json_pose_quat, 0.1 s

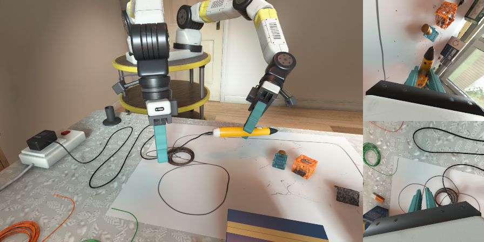R 796 -358 61, 17 -7 -98, -95 27 -18, 13. L 828 -113 69, 33 -80 -51, 55 -27 79, 31. Camera 1189 -504 368, -79 41 -46, 48 88 -4
{"right": {"position": [0.796, -0.358, 0.061], "rotation": [0.047, -0.598, 0.797, -0.077], "gripper": 0.013}, "left": {"position": [0.828, -0.113, 0.069], "rotation": [0.497, 0.798, 0.341, -0.008], "gripper": 0.031}}

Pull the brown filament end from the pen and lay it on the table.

{"right": {"position": [0.788, -0.409, 0.073], "rotation": [0.056, -0.679, 0.722, -0.123]}, "left": {"position": [0.829, -0.113, 0.069], "gripper": 0.000}}
